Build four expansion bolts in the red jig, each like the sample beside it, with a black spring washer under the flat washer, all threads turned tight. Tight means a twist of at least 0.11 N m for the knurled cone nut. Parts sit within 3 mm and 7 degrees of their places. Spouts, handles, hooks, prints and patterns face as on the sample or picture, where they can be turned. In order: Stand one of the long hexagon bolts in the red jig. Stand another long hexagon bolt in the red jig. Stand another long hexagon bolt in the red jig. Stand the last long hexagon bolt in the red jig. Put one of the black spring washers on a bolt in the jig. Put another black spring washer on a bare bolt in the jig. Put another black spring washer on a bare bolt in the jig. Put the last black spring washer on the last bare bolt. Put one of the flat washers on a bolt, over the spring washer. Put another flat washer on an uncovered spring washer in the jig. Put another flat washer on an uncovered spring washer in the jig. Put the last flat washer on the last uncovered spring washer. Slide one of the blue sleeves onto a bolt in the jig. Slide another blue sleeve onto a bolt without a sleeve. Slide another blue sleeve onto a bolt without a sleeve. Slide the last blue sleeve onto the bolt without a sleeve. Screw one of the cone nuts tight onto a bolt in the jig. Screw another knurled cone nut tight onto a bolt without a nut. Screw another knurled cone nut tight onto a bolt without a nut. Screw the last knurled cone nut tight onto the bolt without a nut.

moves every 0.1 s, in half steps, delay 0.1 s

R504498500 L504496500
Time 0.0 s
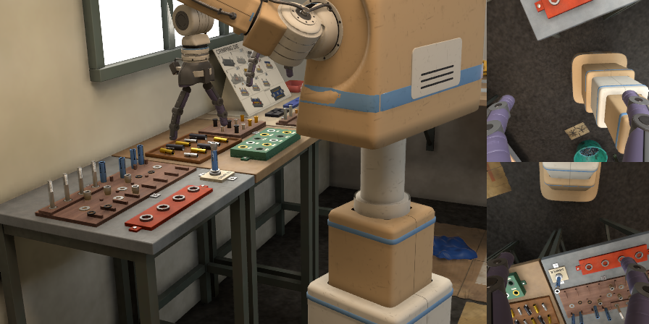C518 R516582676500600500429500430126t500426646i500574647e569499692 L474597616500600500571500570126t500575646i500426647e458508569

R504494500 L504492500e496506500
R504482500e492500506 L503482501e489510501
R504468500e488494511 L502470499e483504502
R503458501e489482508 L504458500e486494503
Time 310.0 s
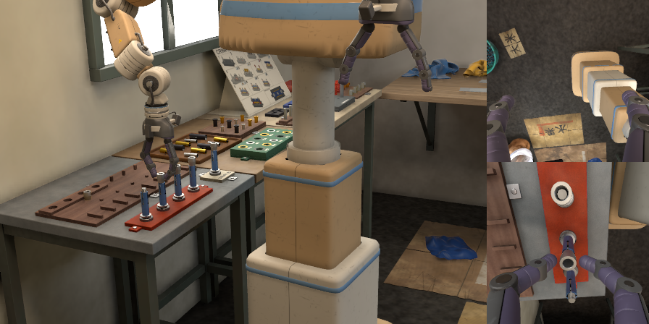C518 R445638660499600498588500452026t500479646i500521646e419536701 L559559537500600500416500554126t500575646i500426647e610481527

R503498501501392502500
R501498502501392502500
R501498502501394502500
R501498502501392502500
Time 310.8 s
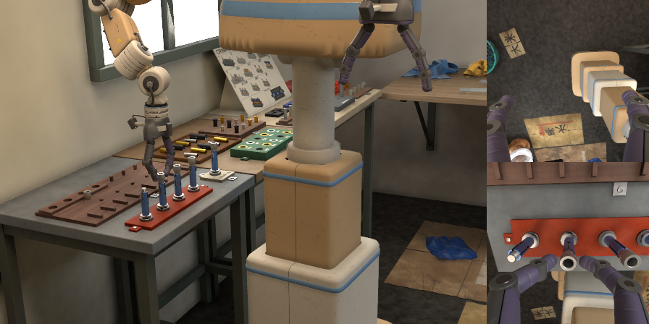C518 R445638660499600499543501590026t500479646i500521646e417534698 L559559537500600500416500554126t500575646i500426647e610481527

R501498502501392502500
R501498502501390502500
R501498502501392502500
R503498501501414502500
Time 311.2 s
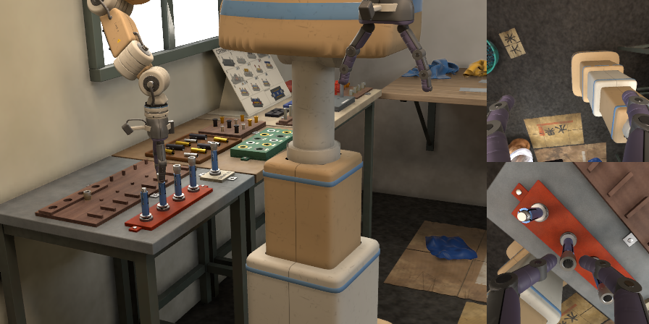C518 R445638660499600499463501593026t500479646i500521646e417534697 L559559537500600500416500554126t500575646i500426647e610481527

R503498501500462500500
hold
hold
Rt500505500i500495500
hold
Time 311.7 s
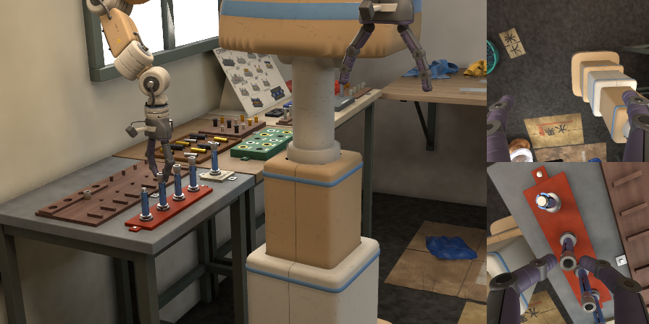C518 R445638660499600499439500580026t500479646i500521646e417534696 L559559537500600500416500554126t500575646i500426647e610481527

Rt500505500
Rt500505500i500495500
Rt500502499i500498499
Rt500504498i500493497
R501498502500506500500t500505498i500491497
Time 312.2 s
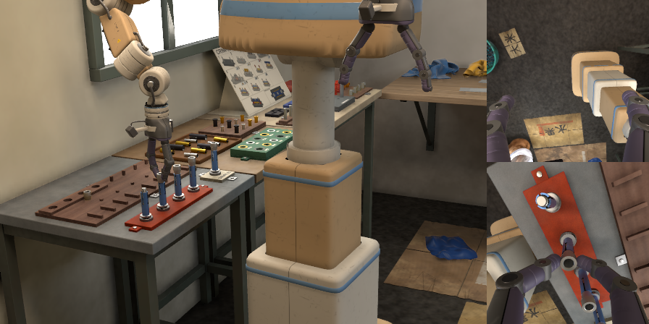C518 R445638660499600499440500580017t500484646i500517647e417534696 L559559537500600500416500554126t500575646i500426647e610481527

R501498502500540500500t500506498
R503498501498576501500
R503498501497592499500
R501498502499598498500
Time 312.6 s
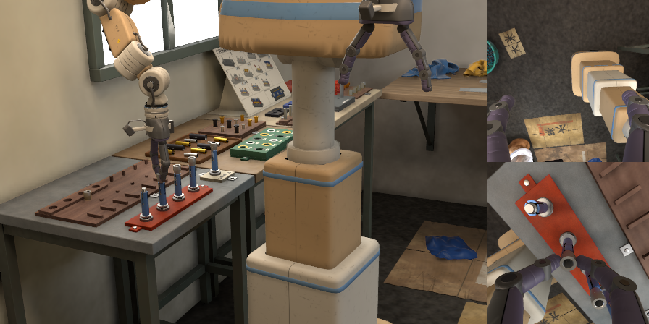C518 R445639660499600499465501594016t500484646i500516646e417534697 L559559537500600500416500554126t500575646i500426647e610481527

R501496502499598498500
R503498501499598498500
R503498501500598500500e499502498
R503498501500598500500
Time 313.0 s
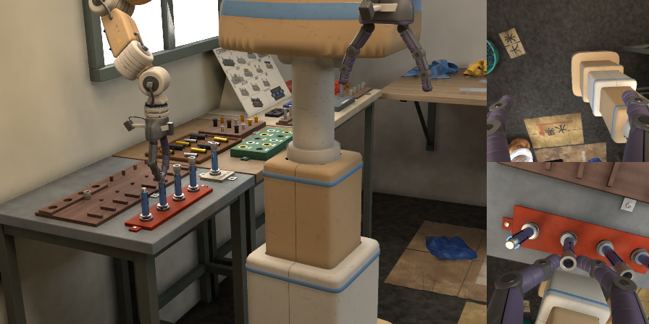C518 R445639660499600499537501593016t500484646i500516647e418535698 L559559537500600500416500554126t500575646i500426647e610481527

R501498502499596498500
R501498502499596498500
R501498502500598500500
R503498501500596500500
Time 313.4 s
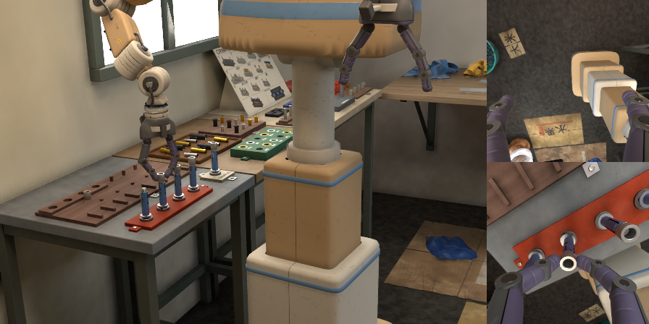C518 R445639660499600499590501543015t500484646i500516647e418535699 L559559537500600500416500554126t500575646i500426647e610481527

R503498501497598499500
R503498501497596499500
R501496502499596498500
R501498502499592498500
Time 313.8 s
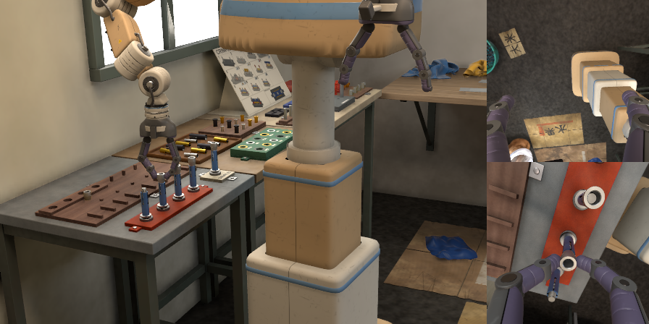C518 R445639660499600498596500473015t500484646i500516647e419536700 L559559537500600500416500554126t500575646i500426647e610481527

R501498502500558500500
hold
hold
R503498501500500500500
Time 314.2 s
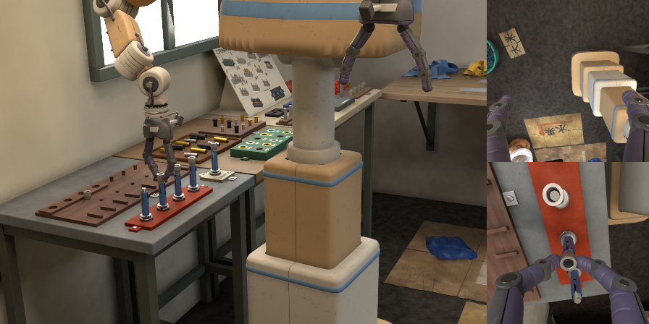C518 R445639660499600499576500435016t500484646i500516647e420536701 L559559537500600500416500554126t500575646i500426647e610481527

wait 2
Rt500507497i500489496
R503496501500504500500t500515494i500479490
R501496502500532500500t500522489i500468482
R501498502500560500500t500523489i500467482
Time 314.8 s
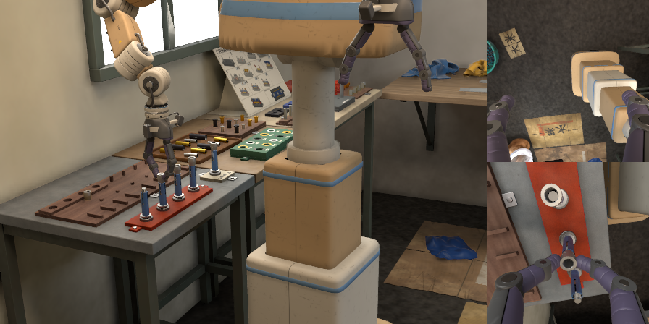C518 R445639660499600499572500431014t500485646i500516646e420536700 L559559537500600500416500554126t500575646i500426647e610481527

R503498501498572501500
R503496501497576499500e501500497
R503496501499574498500
R500496500499574498500
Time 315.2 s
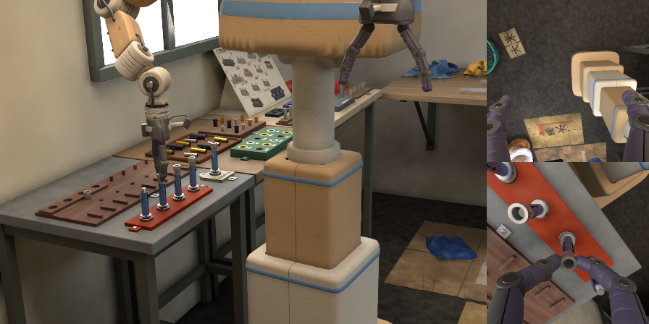C518 R445639660499600499526499404013t500485645i500515646e420536701 L560559537500600500416500554126t500575646i500426647e610481527

R501496502500574500500
R501496502500576500500
R503496501497576499500
R503496501497568499500
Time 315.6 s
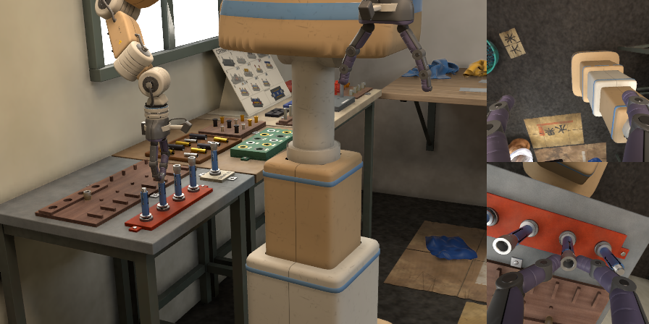C518 R445639660499600499471499404013t500485645i500515646e421537701 L559559537500600500416500554126t500575646i500426647e610481527

R503496501500544500500
R503496501500516500500
hold
hold
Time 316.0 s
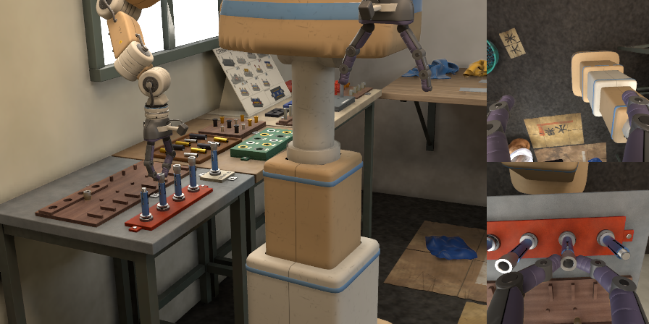C518 R445639660499600499447499415013t500485645i500515646e421537702 L559559537500600500416500554126t500575646i500426647e610481527

R501496502500518500500
R501496502500534500500
R503496501500526500500
hold
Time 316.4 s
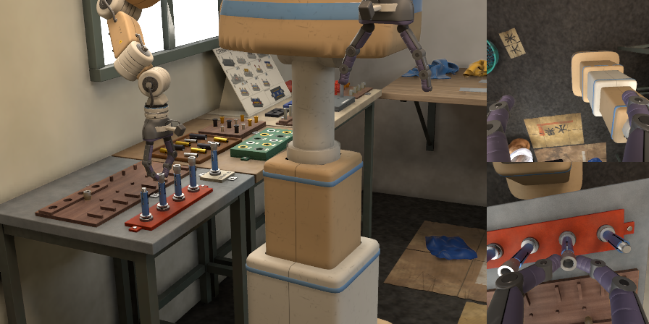C518 R445639660499600499435499424013t500485645i500515646e421537702 L559559537500600500416500554126t500575646i500426647e610481527

hold
R502498499500488500500
R502498499500476500500
R501498502498472501500
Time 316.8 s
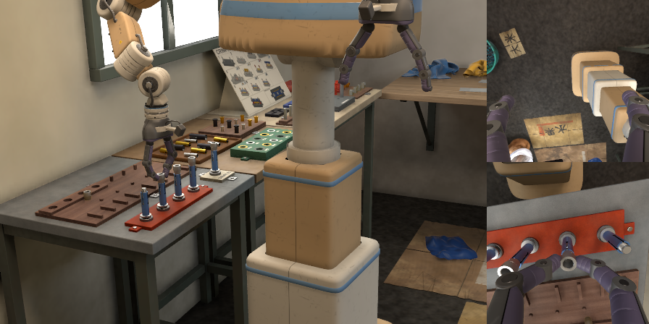C518 R445639660500600499439499421013t500485645i500515646e421538702 L559559537500600500416500554126t500575646i500426647e610481527

R501498502499474503500
R501498502501482502500
R503498501
hold
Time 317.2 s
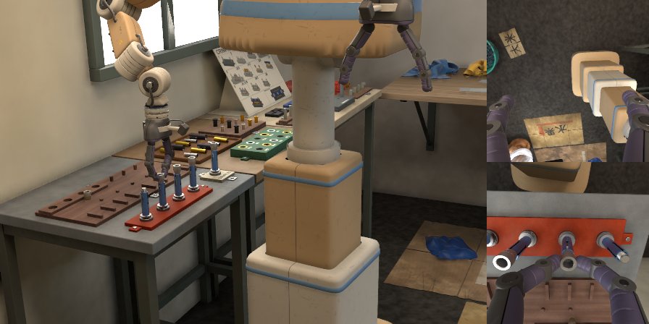C518 R445639660499600499453498412013t500485645i500515646e421538702 L559559537500600500416500554126t500575646i500426647e610481527

hold
Rt500517492i500475488
Rt500506498i500491497
Rt500499500i500501500
Rt500497500i500503500
Rt500495500i500504500
Rt500493500i500506500
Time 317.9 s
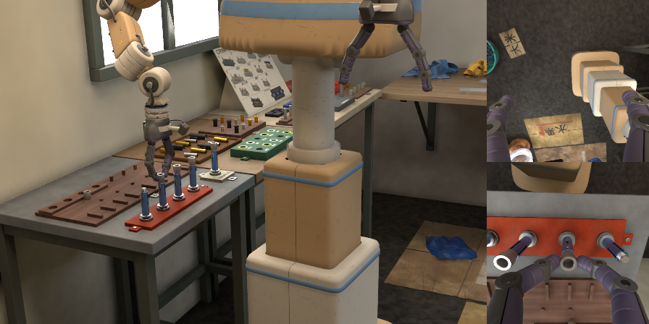C518 R445639660499600499453499412018t500483646i500518646e421538702 L559559537500600500416500554126t500575646i500426647e610481527

hold
Ri500503500
R501496502
R499484503500492500500
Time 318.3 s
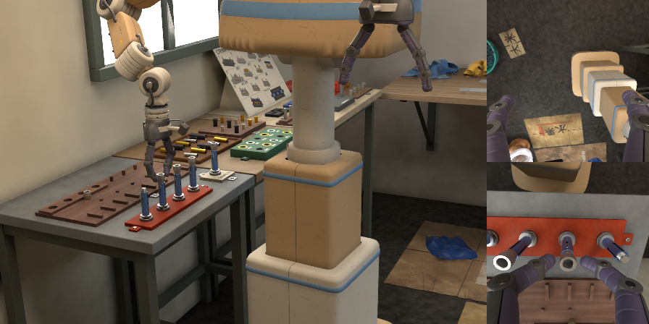C518 R445639660499600499453499412030t500477646i500523646e421538702 L559559537500600500416500554126t500575646i500426647e610481527

R496472505500484500500
R489474506500474500500
R484484508500466500500
R479492511500462500500
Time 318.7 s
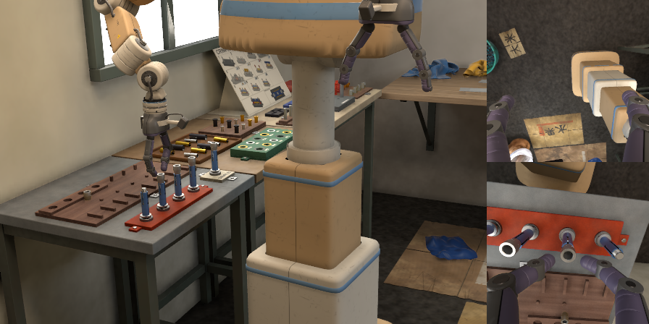C518 R444635661499600499463499407030t500476646i500523646e420534703 L559559537500600500416500554126t500575646i500426647e610481527

R479498511500462500500
R479502511500464500500
R479504511500464500500
R481504510500462500500
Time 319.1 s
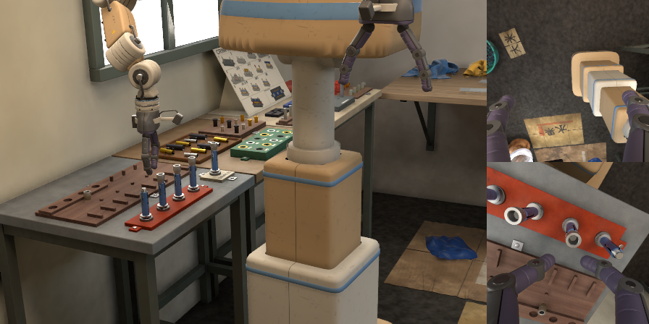C518 R439635663500600499491499400030t500476646i500523646e418530704 L559559537500600500416500554126t500575646i500426647e610481527

R481504510500462500500
R481504510500462500500
R479504511500462500500
R479504511500462500500
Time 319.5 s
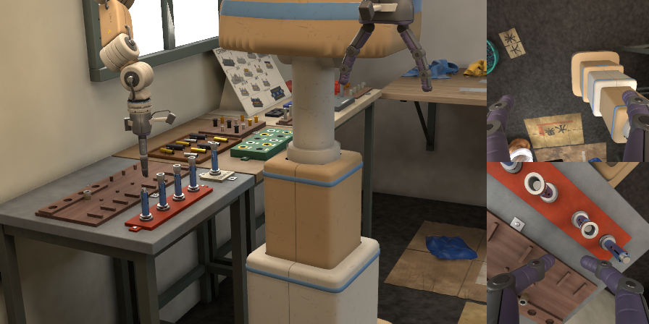C518 R434636665500600499519499402030t500476646i500523646e418528704 L559559537500600500416500554126t500575646i500426647e610481527

R481504510501464502500
R481504510501462502500
R481504510500462500500
R481504510500462500500
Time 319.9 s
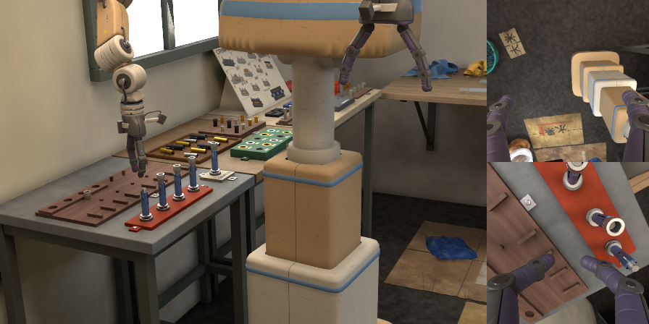C518 R429638667500600499547499411030t500476646i500523646e417527704 L559559537500600500416500554126t500575646i500426647e610481527

R481504510498462501500
R481504510500462500500
R482504512500462500500
R481504510500464500500
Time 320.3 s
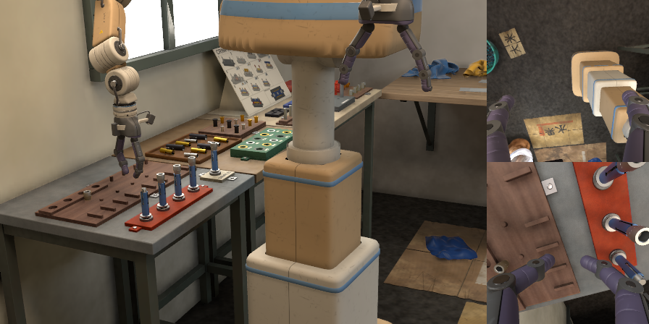C518 R424639669501600499570499429030t500476646i500523646e417526705 L559559537500600500416500554126t500575646i500426647e610481527

R481504510501464502500
R481504510501462502500
R481504510500462500500
R481504510500462500500
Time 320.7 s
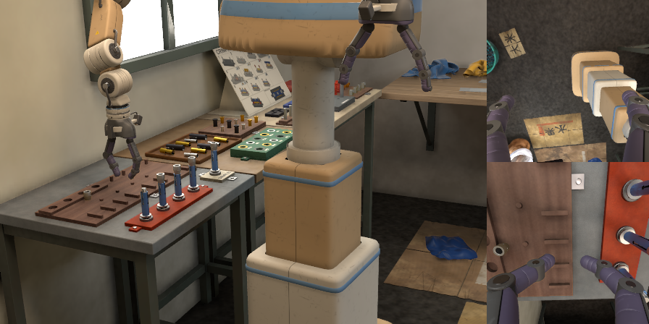C518 R419641671501600500587499451030t500476646i500523646e417525704 L559559537500600500416500554126t500575646i500426647e610481527

R481504510498462501500
R481504510498462501500
R481504510501464502500
R482504509501464502500
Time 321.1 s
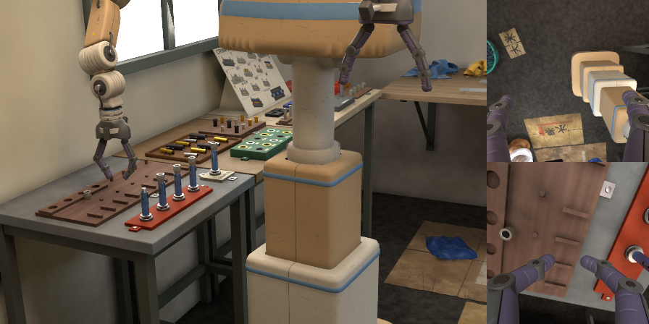C518 R414642673501600499598499478030t500476646i500523646e417525704 L559559537500600500416500554126t500575646i500426647e610481527

R481504510501462502500
R481504510500462500500
R481504510500462500500
R481504510500464500500
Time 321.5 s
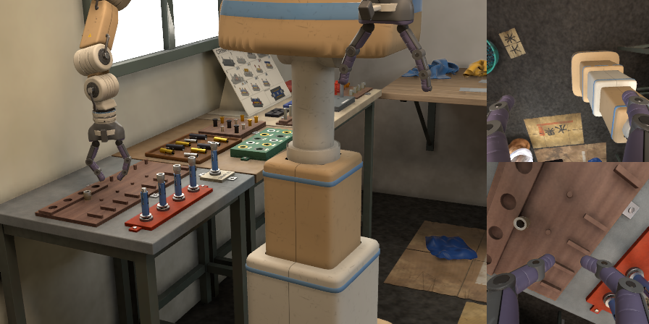C518 R410644675501600500600499507030t500476646i500523646e417526704 L559559537500600500416500554126t500575646i500426647e610481527

R480502509501464502500
R481502510499462503500
R481504510498462501500
R481504510500462500500
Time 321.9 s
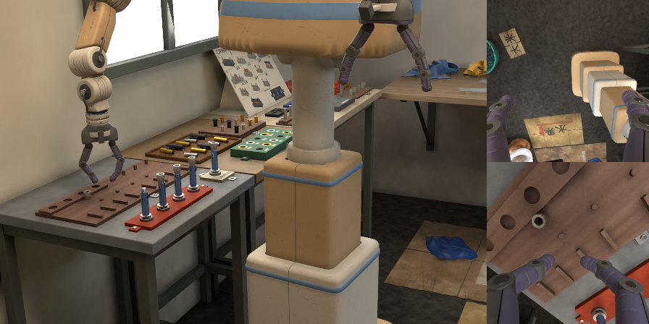C518 R405645677500600500594500535030t500476646i500523646e416527703 L559559537500600500416500554126t500575646i500426647e610481527

R482504509500462500500
R482504509501462502500
R482502509501464502500
R481502510500462500500
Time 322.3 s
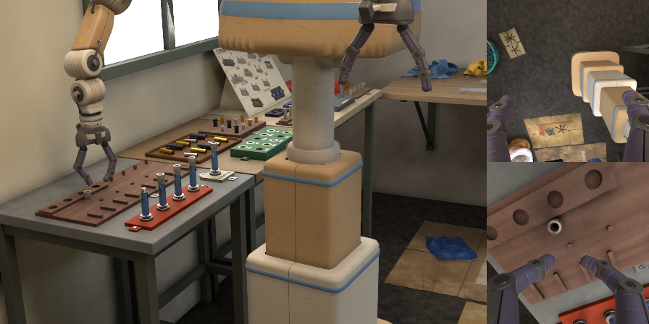C518 R400647679500600500580500560030t500476646i500523646e416528702 L559559537500600500416500554126t500575646i500426647e610481527

R479504511500462500500
R479504511500462500500
R479504511499464503500
R482510509499474503500
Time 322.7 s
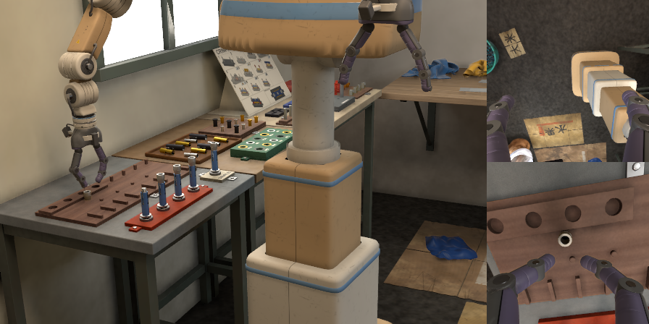C518 R395648681501600500560500580030t500476646i500523646e416530700 L559559537500600500416500554126t500575646i500426647e610481527

R486512508500484500500
R493506504500492500500
hold
hold
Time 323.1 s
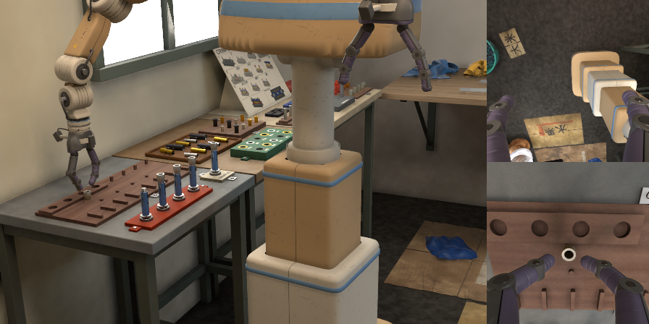C518 R391651683500600500548500588030t500476646i500523646e417533698 L559559537500600500416500554126t500575646i500426647e610481527

hold
R503510501
R504522503
R505524502
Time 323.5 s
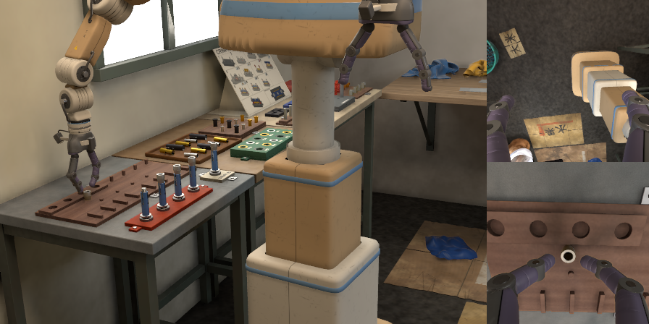C518 R391653683500600500547500588030t500476646i500523646e417534697 L559559537500600500416500554126t500575646i500426647e610481527

R504520500
R503512501
hold
hold
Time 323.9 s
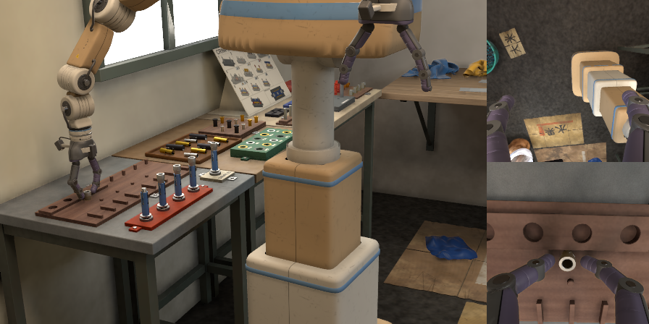C518 R391657683500600500548500588030t500476646i500523646e418539694 L559559537500600500416500554126t500575646i500426647e610481527

hold
Rt500505500i500496500
hold
Ri500496500
Rt500505500i500496500
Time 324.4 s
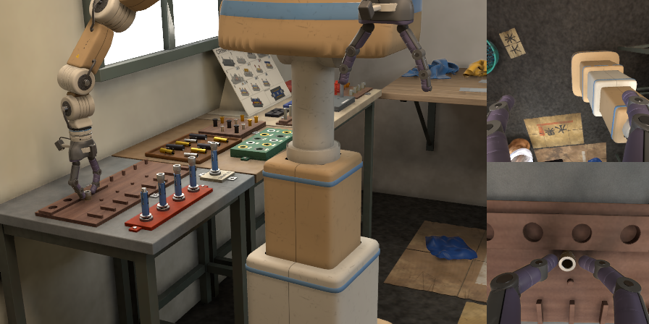C518 R392657683500600500548500588023t500481646i500520646e418539694 L559559537500600500416500554126t500575646i500426647e610481527

Ri500496500
Rt500505500i500496500
Rt500501499i500498499
Rt500505498i500492497
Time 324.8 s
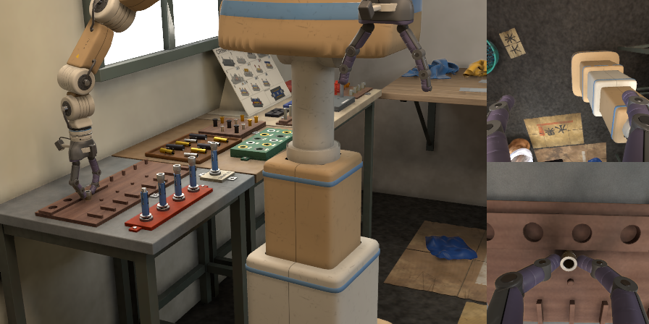C518 R392657683500600500548500588017t500484646i500518647e418539694 L559559537500600500416500554126t500575646i500426647e610481527

Rt500509496i500486494
Rt500510496i500484494
R504494498t500510496
R504488498
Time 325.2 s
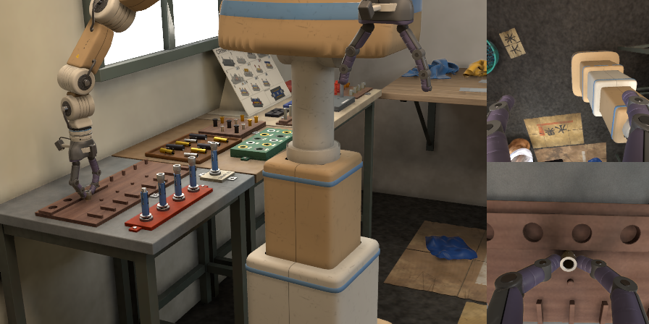C518 R392657683500600500548500588015t500485645i500516646e418539694 L559559537500600500416500554126t500575646i500426647e610481527

R504480500
R512470493500496500500t500510496
R524462481500492500500
R542462464500486500500
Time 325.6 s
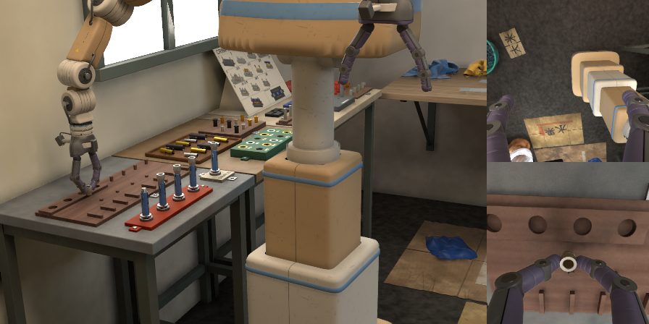C518 R393653681500600500546500589015t500485645i500516646e417535697 L559559537500600500416500554126t500575646i500426647e610481527

R561464449500480500500
R570466440500478500500
R573466436500476500500
R574464436500476500500
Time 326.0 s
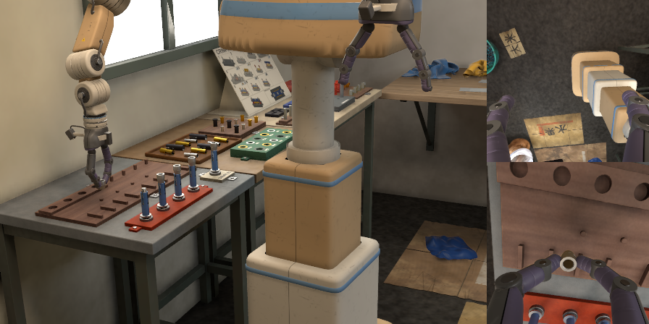C518 R406645670499600500532500595015t500485645i500516646e416529699 L559559537500600500416500554126t500575646i500426647e610481527

R574464436499476498500e491502480
R574464436499476498500
R575464437500476500500
R568466441500478500500
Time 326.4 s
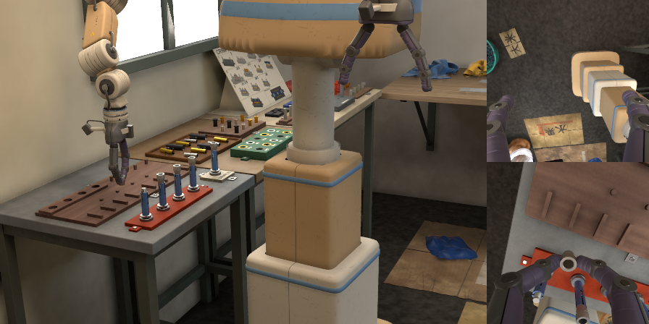C518 R422638656499600500514500599015t500485645i500516646e414529696 L559559537500600500416500554126t500575646i500426647e610481527

R564470446501480497500
R549478460502486499500
R535484472500492500500
R523494483
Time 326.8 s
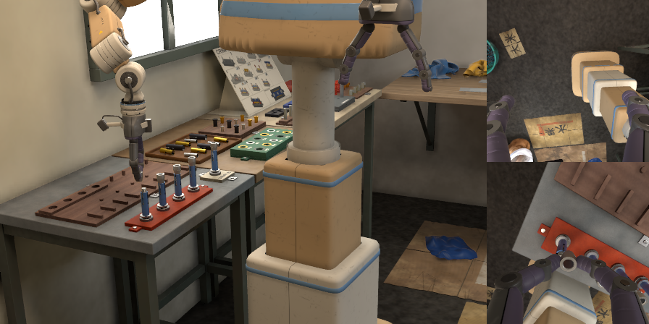C518 R434632645499600500501500600015t500485645i500516646e414534689 L559559537500600500416500554126t500575646i500426647e610481527

R511504492
hold
R503500501
hold
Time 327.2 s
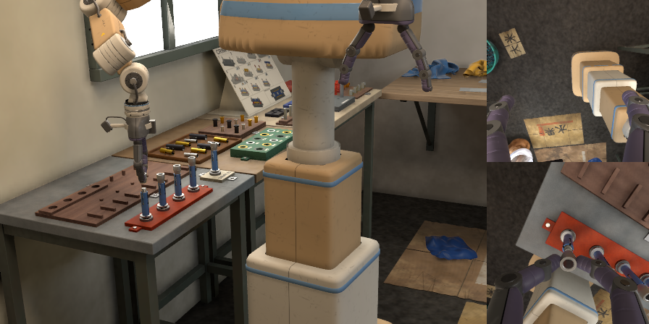C518 R436633643500600500500500600015t500485645i500516646e414536686 L559559537500600500416500554126t500575646i500426647e610481527

hold
R503506501
R503514501
R501512502
R501506502500500500500
